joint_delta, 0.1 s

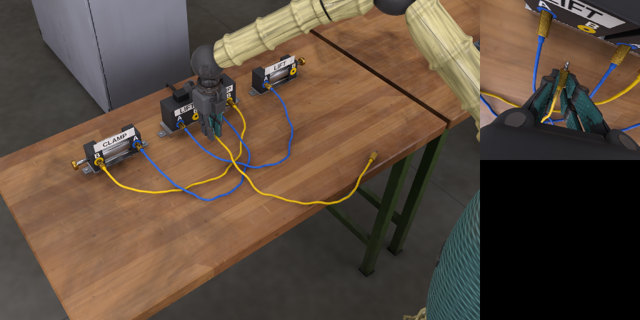R joints 129 11 24 80 -29 -58 47, 875 -133 57, -1 1 -100, -37 -93 -1, 14. Torso joints 509. Camera 275 787 1069, 33 -61 -72, -87 -49 1

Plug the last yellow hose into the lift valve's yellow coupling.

R491499490483502499506486
